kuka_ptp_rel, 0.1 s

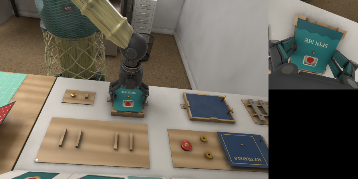R joints 122 -8 45 88 -46 -49 79, 703 227 23, 2 3 -100, 22 97 3, 110. Torso joints 540. Camera 1161 79 540, -68 25 -69, 22 97 13

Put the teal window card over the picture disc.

PTP_REL {A1 0.11, A2 -0.17, A3 -0.18, A4 0.07, A5 -0.14, A6 0.12, A7 0.19}
GRIP(112.0)
